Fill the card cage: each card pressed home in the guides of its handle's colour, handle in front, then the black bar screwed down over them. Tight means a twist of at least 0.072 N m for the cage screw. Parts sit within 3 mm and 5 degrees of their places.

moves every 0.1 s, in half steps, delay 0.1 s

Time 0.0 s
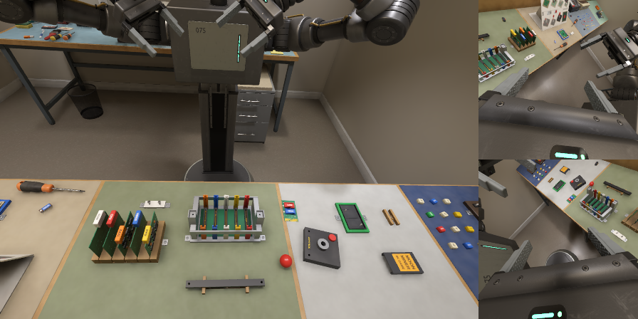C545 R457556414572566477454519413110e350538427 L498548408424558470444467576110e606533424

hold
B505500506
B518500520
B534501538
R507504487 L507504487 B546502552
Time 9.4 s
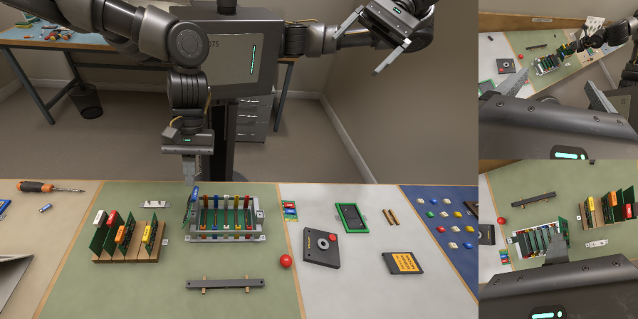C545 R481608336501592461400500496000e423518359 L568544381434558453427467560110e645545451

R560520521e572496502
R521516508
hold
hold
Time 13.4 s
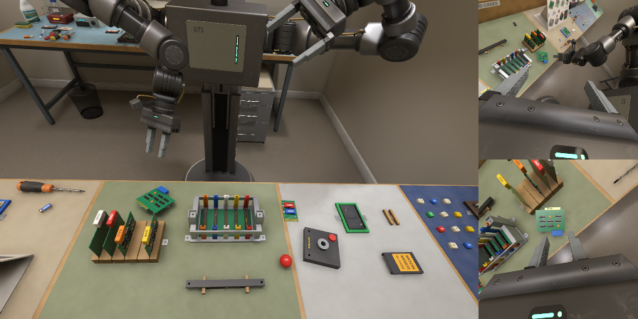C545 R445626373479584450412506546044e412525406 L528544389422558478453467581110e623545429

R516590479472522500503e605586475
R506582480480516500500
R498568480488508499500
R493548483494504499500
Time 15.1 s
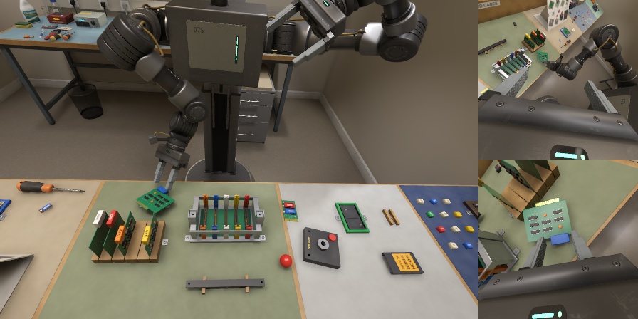C545 R446653366470572438420516557050e434553399 L528544389422558478453467581110e623545429

hold
hold
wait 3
R498504498
R498508496
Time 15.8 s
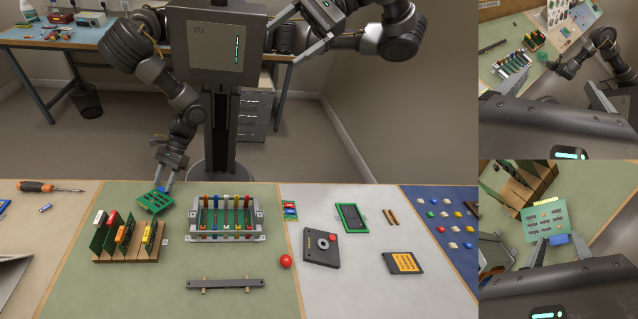C545 R446655365470572438420517557050e434554398 L528544389422558478453467581110e623545429

R498510496
R498508498
R498506498
R498506498
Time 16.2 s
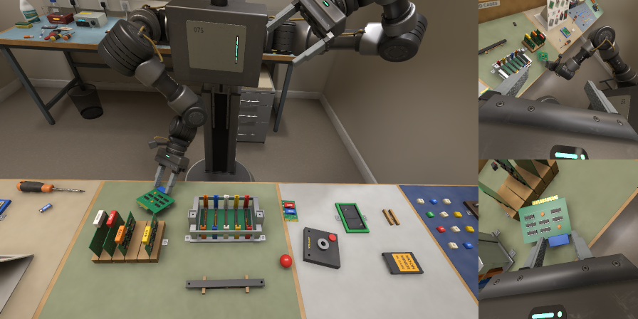C545 R446656365470572438420517557050e434556398 L528544389422558478453467581110e623545429

hold
hold
hold
R500498500500500500460
R500498500500500500460
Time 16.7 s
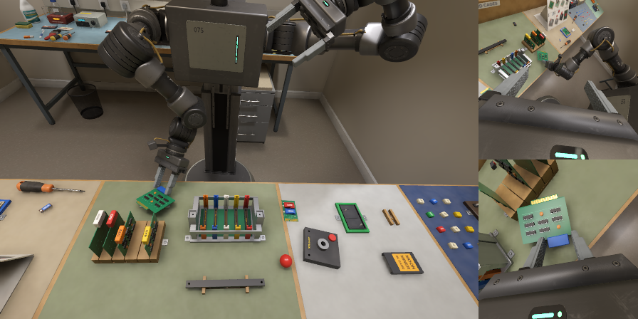C545 R446657364470572438420517557050e434557398 L528544389422558478453467581110e623545429

R500500500500500500460
R498500500500500500460
R498500500500500500490
R500500500500500500490
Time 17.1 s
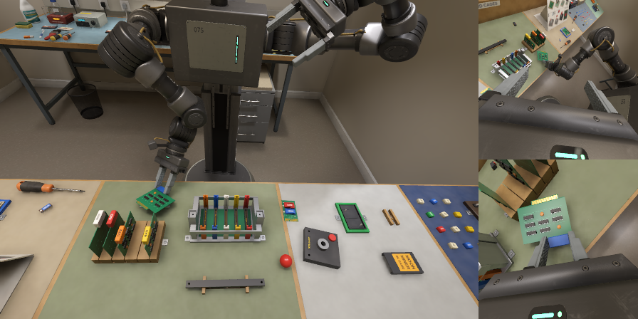C545 R446657364470572438420517557039e433557398 L528544390422558478453467581110e623545429

R500500500500500500490
hold
hold
hold
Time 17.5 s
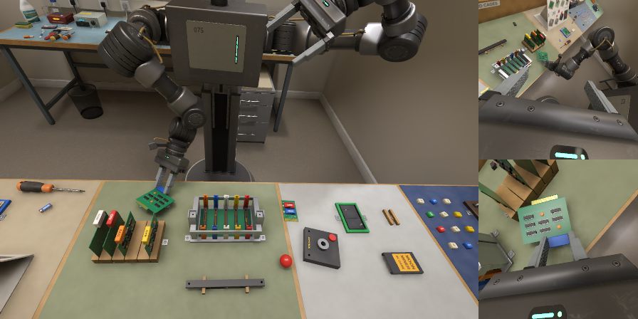C545 R446657364470572438420517557039e433557398 L528544389422558478453467581110e623545429

hold
R500488502
R500472502e504472504
R500452500
R500434500
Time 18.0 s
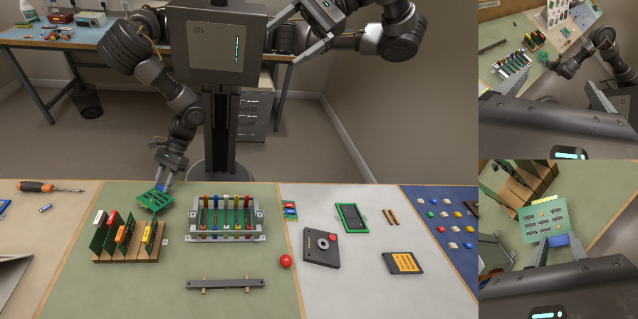C545 R445655365470572438420516557039e433554398 L528544389422558478453467581110e623545429

R500414502501502494500
R500406504499504486500
R497420508501508470500
R497442512504512454500e392442519
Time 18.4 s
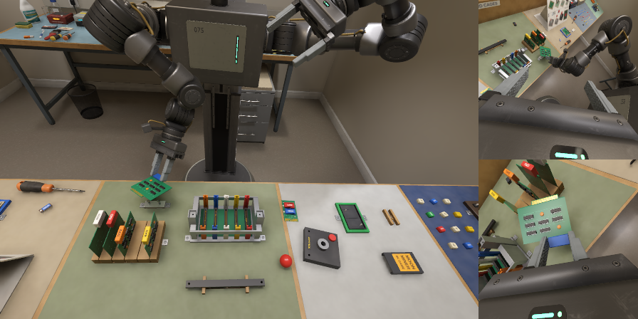C545 R446638365473574438421520558039e428540401 L528544389421558478453467581110e623545429

R497462512505516446500
R497474514507516446500
R497482514509516447500
R499480514511516447500
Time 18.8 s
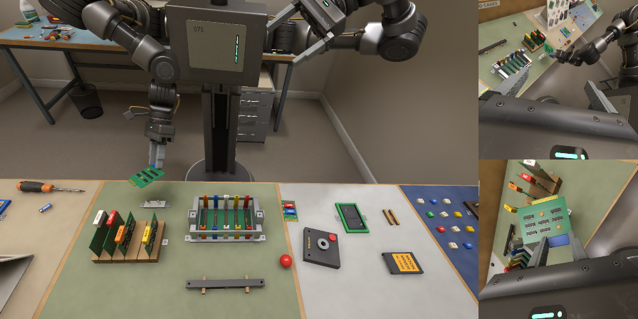C545 R445629368493581442438542567039e405532405 L528544389422558478453467581110e623545429

R499480514513516447500
R499478516513516447500e382524544
R497478516514516449500
R499478516516516449500
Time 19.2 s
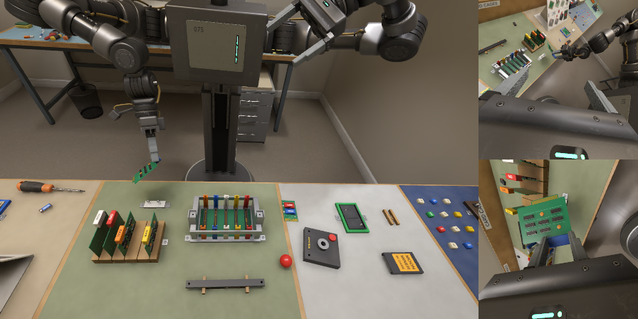C545 R445625370518584448465554576039e379535412 L528544389421558478453467581110e623545429

R499478516520516450500
R499476514522516450500
R499476514522516450500
R497476516522514452500
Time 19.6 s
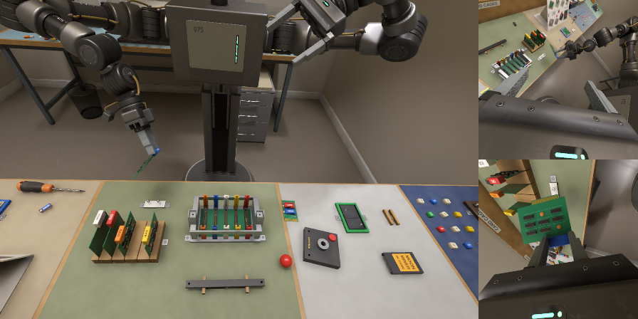C545 R445620374542580456494550586039e360543422 L528544389422558478453467581110e623545429

R496474518524514452500
R497472516528512452500e448536550
R497474514528512452500e458534545
R497474514528510454500
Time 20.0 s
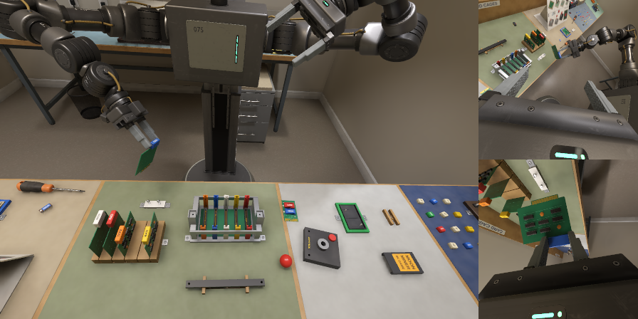C545 R444615377563569464518532593039e348552432 L528544389422558478453467581110e623545429

R497476514526508460500
R497480512523506466500
R497486508518504475500
R499490506511502485500
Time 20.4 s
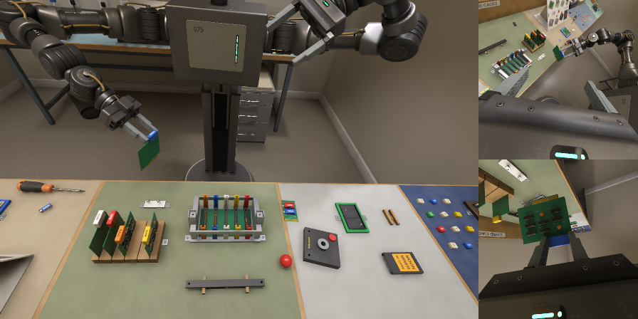C545 R443610379579554471530507595039e341558439 L528544389422558478453467581110e623545429

hold
R502498502502500498500
hold
R500500500
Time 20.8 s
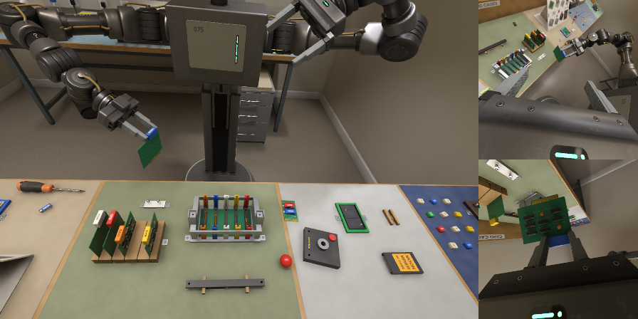C545 R443609380582550473531500595039e340560441 L528544389422558478453467581110e623545429

hold
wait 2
B502500504
B510500516
B520501535
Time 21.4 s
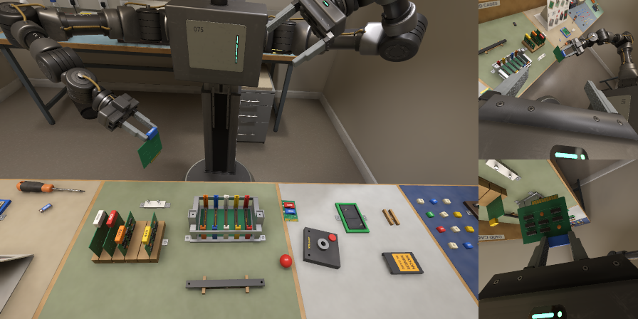C545 R443609380582550474530500595039e340560440 L528544389422558478452467581110e623545429

R503502494 B530502554
R507504491 L509506489 B537502567
L510504495 B540503571
B541503573
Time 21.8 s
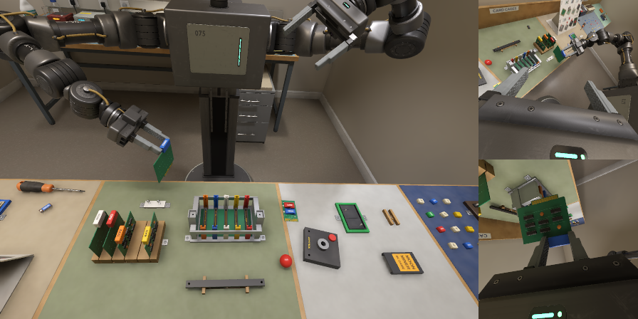C545 R459609364585550484518500598039e350560411 L542544384425558468443467575110e632545435

R502498502 B537503567
B531502555
B521502540
R496498504 L496498504 B511501521
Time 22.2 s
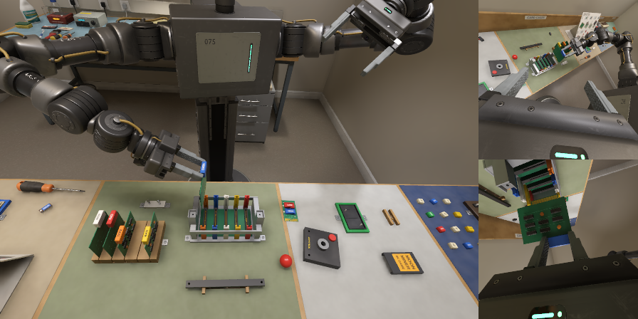C545 R487609346586551501499500600039e370560372 L565545381432558455430466563110e643545448

R494496505
R491496507 L492496505
hold
hold
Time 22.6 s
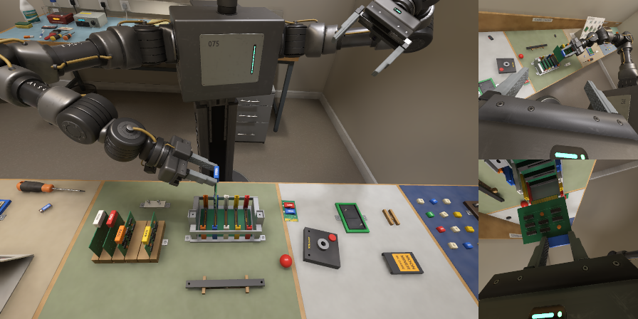C545 R493609344586550504496500600039e375560365 L569544382434558452427467560110e645545452

hold
hold
hold
R498498502
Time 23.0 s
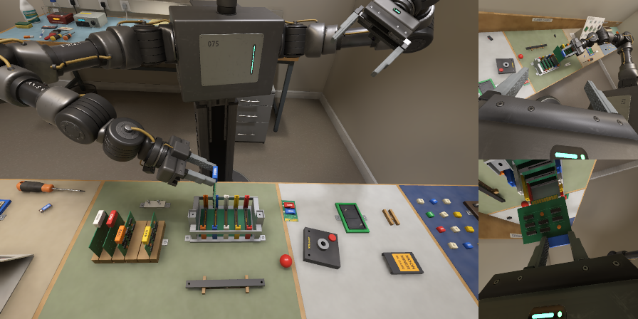C545 R493609343586550504496500600039e375560365 L569545381434558453427466560110e645545451

hold
hold
R502512498 B500500500
R502524500
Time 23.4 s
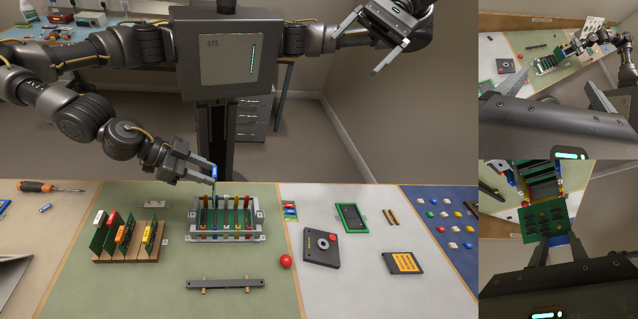C545 R492609344586550504496500600039e375560365 L568544381434558452427467560110e645545451

R500536500
R498540498
R500536498
R500526500
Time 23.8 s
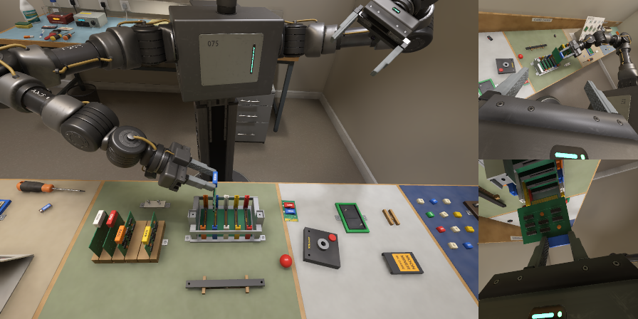C545 R492615343586550504496500600039e375563364 L568544381434558452427467560110e645545451

R500514500
R500504500
hold
hold
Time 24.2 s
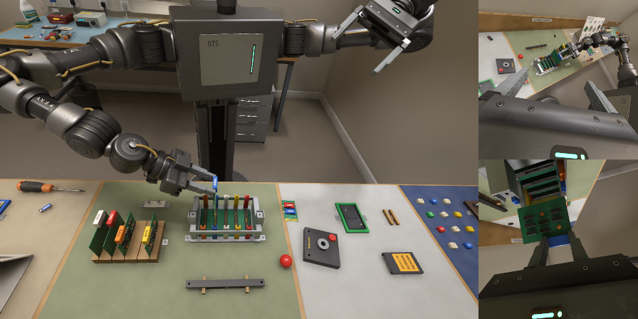C545 R492619343586550503496500600039e376565364 L568544381434558452427467560110e645545451

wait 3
R500502500
R500506500
R500510502
R500512502
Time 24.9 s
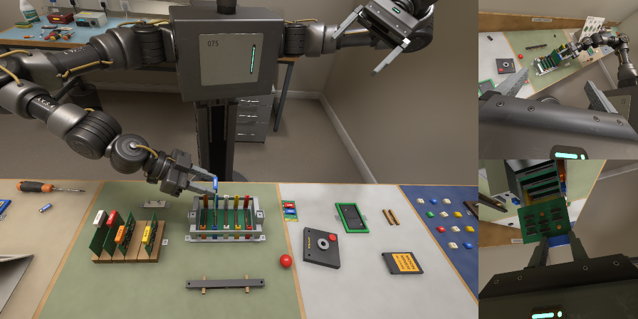C545 R493620343586550504496500600039e376566364 L568544381434558452427467560110e645545451

R500512502
R500510500
R500510500
R500510500
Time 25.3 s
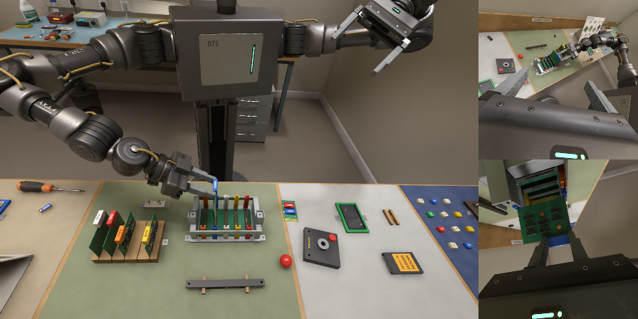C545 R492622343586550503496500600039e376567364 L568544381434558452427467560110e645545451

R500512500
R500512500
R500510500
R500510500
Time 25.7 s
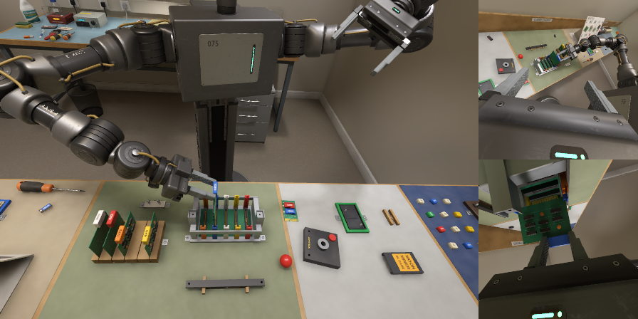C545 R492625343586550504496500600039e377568363 L568544381434558452427467560110e645545451

R500512502
R500512502
R500512500
R500510500
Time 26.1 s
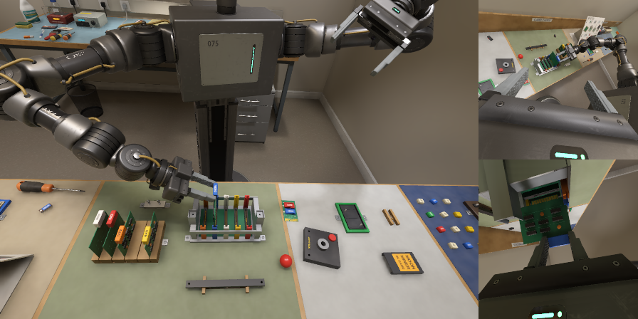C545 R493627343586550504496500600039e377570363 L568544381434558452427467560110e645545451

R500510500e504500496
R500510500e504500496
R500510500e502502498
R500512500
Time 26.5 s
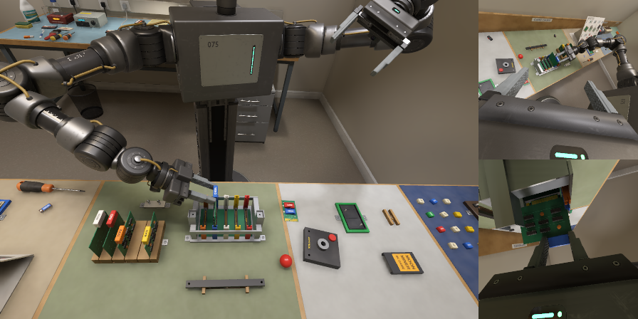C545 R493629343586550504496500600039e378570363 L568544381434558452428467560110e645545451

R500512500
R500512500
R500510500
R500510502
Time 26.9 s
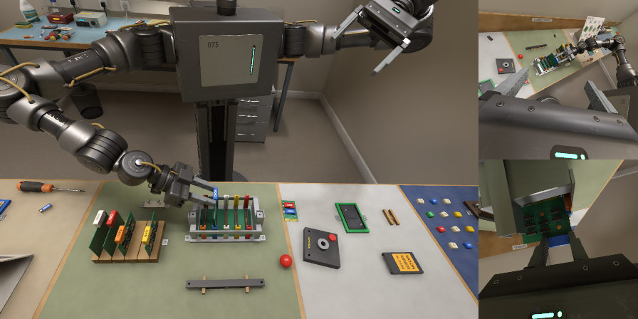C545 R493632343586550504496500600039e378571362 L568544381434558452427467560110e644545451

R500510502
R500512500
R500510500
hold
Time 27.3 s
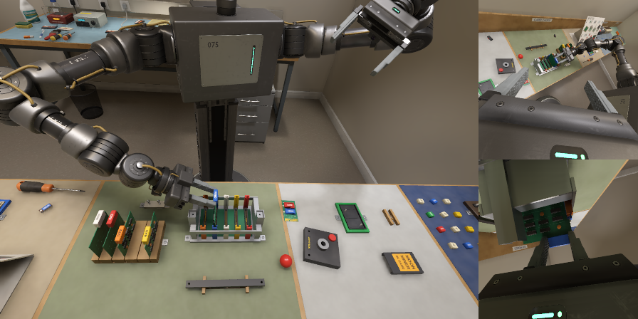C545 R493634343586550504496500600039e378573362 L568544381434558452427467560110e644545451

hold
R500502500500500500511
hold
R500500500
hold
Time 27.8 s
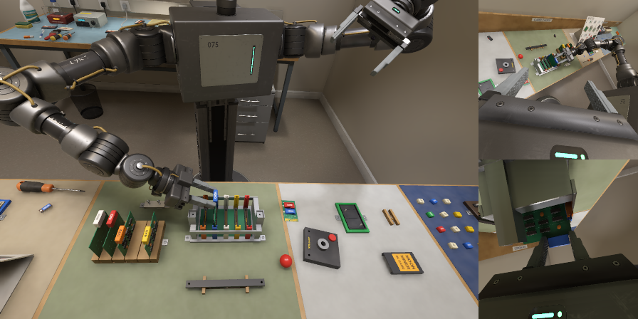C545 R493634344586550503496500600048e378573362 L568544381434558452427467560110e644545451

R498496500
R492488499
R486472499500500500496
R486448501
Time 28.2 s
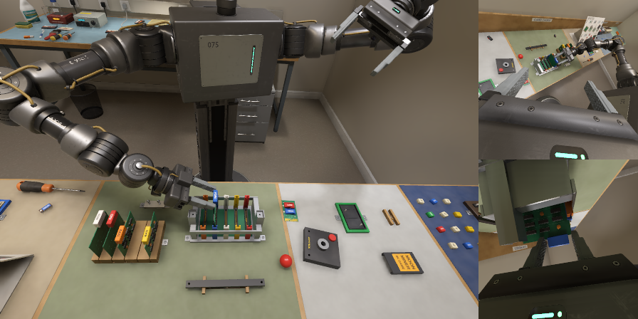C545 R492633343586550503496500600050e378573363 L568544381434558452427467560110e644545451

R488432501496498504495
R496442500477490514500e498446500
R504464498456482526496e521434486
R508486497445474535500
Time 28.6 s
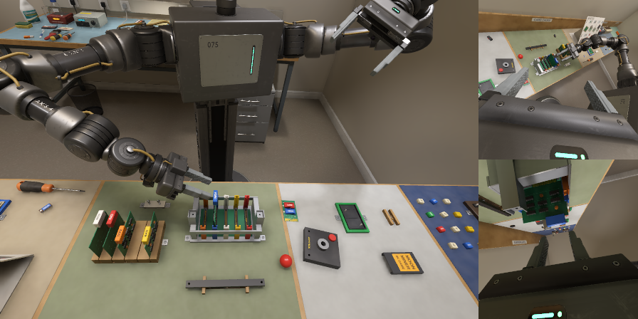C545 R489622343584554502494506600041e375565365 L568544381434558453427467560110e645545451

R508500495442470539497
R506508495446468542500
R506506495448466544497
R504504496450464544500
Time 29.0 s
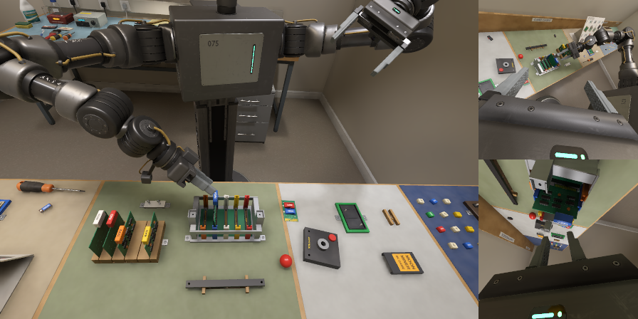C545 R491621342569572493469539587034e384553359 L568544381434558452427467560110e645545451

R504504496452462544497e588430478
R504504496456458546500
R505502494460458549497
R505502494463458551500
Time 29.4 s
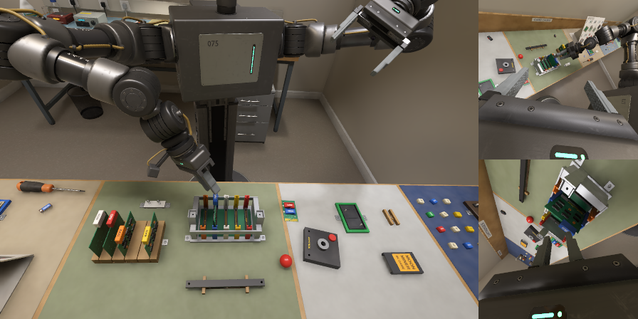C545 R492622341547586481434549557028e402540355 L568544381434558452427467560110e645545451

R505502494465456553496
R504502496469456554500
R504500496473456552500e621452513
R502500496480462548500
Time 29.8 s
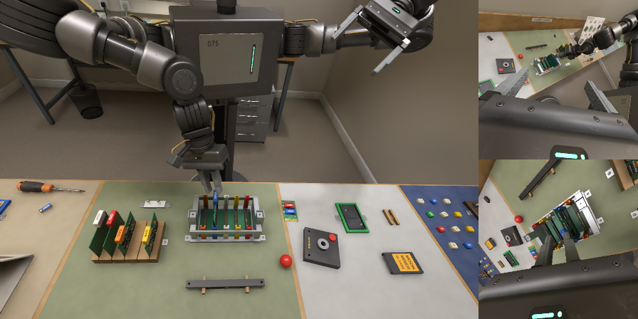C545 R493622340522593469407529522021e425528354 L568544381434558452427467560110e645545451

R502502496484468541500
R500512500492480527500
R500518500495490514497
R498516500497496506497
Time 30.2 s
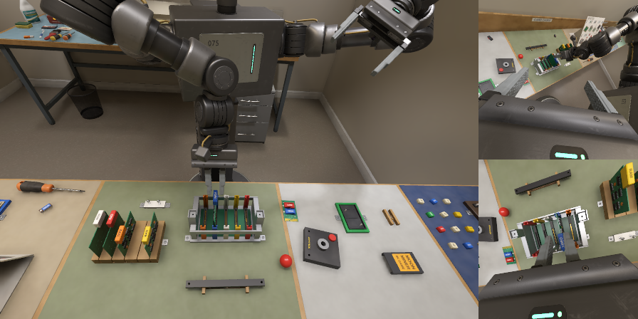C545 R494623340503592461400502497021e443523357 L569544382434558452427467560110e645545451

R498506500500498502497
hold
hold
R500500500
hold
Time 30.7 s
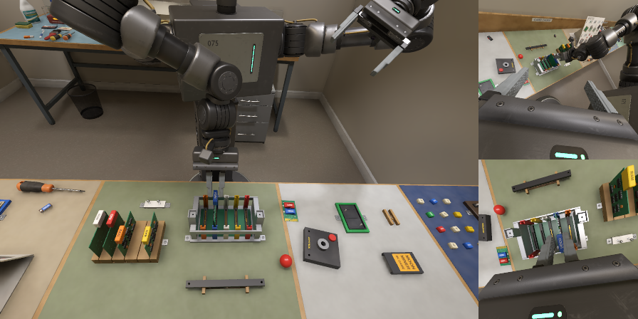C545 R493625340501592461400500495018e446524356 L568544381434558452427467560110e645545451

hold
hold
hold
R500510500
R498520500
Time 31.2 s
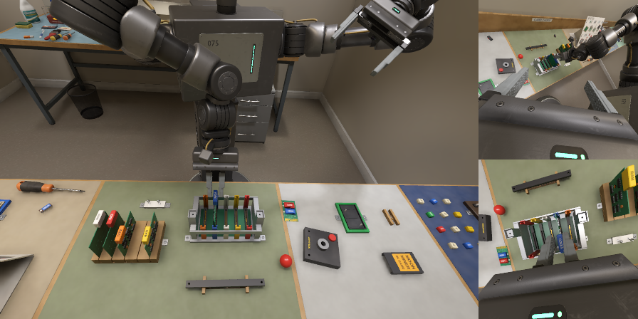C545 R493625339502592461400500495018e445524356 L568544381434558452427467560110e645545451

R498532500
R498538498
R498534498
R498524500
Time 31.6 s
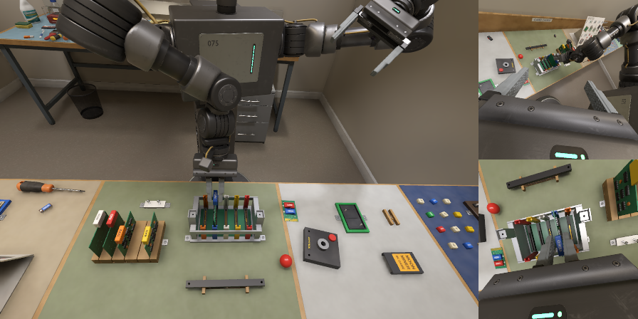C545 R493632339501592461400500495018e447529354 L568544381434558452427467560110e645545451

R500512500
hold
hold
R500498502500500500482
hold
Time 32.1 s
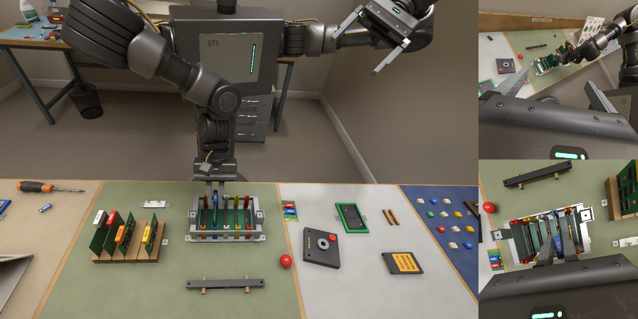C545 R493634339501592461400500495018e447532353 L568544381434558452427467560110e645545451

R500500500
hold
hold
hold
R498502500
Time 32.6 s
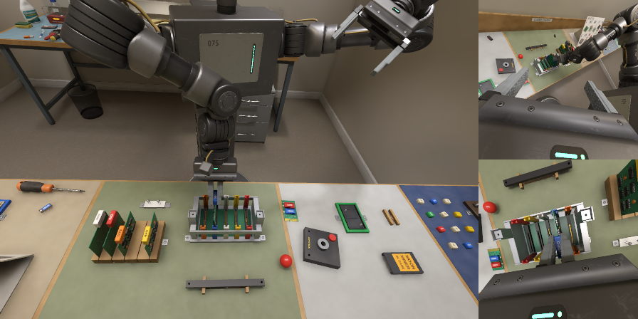C545 R493634339502592461400500495011e447531353 L568544381434558452427467560110e645545451

R498506500
R498512498
R498520498
R498524496e506512497
R498526496
